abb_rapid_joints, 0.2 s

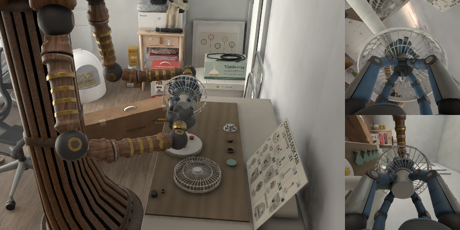R joints 78 39 -112 97 131 -57 -55, 523 -9 1057, 0 100 0, 70 0 71, 50, tips 0 -33 178, 35 1 178, 0 37 178, -35 0 178. L joints 99 7 -92 95 97 -97 -165, 525 67 1058, -1 -100 0, 98 -1 -19, 42, tips 0 31 178, 31 0 178, -1 -31 178, -32 0 178. Torso joints 534. Base. Camera 624 -1470 1886, -9 85 -52, 99 10 0
T_ROB_R: MoveAbsJ [78.3,38.7,-112.5,96.8,131.0,-56.7,-55.3], vmax, fine, tool0;
T_ROB_R: g_MoveTo 50.1;
T_ROB_R: Set_thumb [0.0,-33.1,178.1];
T_ROB_R: Set_index [34.8,1.0,178.0];
T_ROB_R: Set_middle [-0.3,36.6,177.7];
T_ROB_R: Set_ring [-34.9,0.5,177.8];
T_ROB_L: MoveAbsJ [98.9,6.8,-91.9,94.9,97.3,-96.9,-164.6], vmax, fine, tool0;
T_ROB_L: g_MoveTo 42.4;
T_ROB_L: Set_thumb [0.0,30.9,178.3];
T_ROB_L: Set_index [30.5,-0.2,178.3];
T_ROB_L: Set_middle [-0.9,-31.2,178.3];
T_ROB_L: Set_ring [-31.7,0.5,177.8];
Set_torso [533.9];
Set_base [0.0,0.0,0.0];

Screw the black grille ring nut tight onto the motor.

T_ROB_R: MoveAbsJ [78.3,38.8,-112.5,96.8,131.1,-56.7,-55.1], vmax, fine, tool0;
T_ROB_R: g_MoveTo 34.9;
T_ROB_R: Set_thumb [0.0,-5.1,162.9];
T_ROB_R: Set_index [-7.2,1.2,152.0];
T_ROB_R: Set_middle [-0.1,-2.5,154.7];
T_ROB_R: Set_ring [5.2,-1.4,152.9];
T_ROB_L: MoveAbsJ [98.7,6.4,-91.5,94.9,97.0,-97.1,-169.8], vmax, fine, tool0;
T_ROB_L: g_MoveTo 27.6;
T_ROB_L: Set_thumb [0.0,5.9,164.9];
T_ROB_L: Set_index [-3.5,0.4,158.4];
T_ROB_L: Set_middle [-1.0,3.1,158.4];
T_ROB_L: Set_ring [0.6,0.7,158.6];
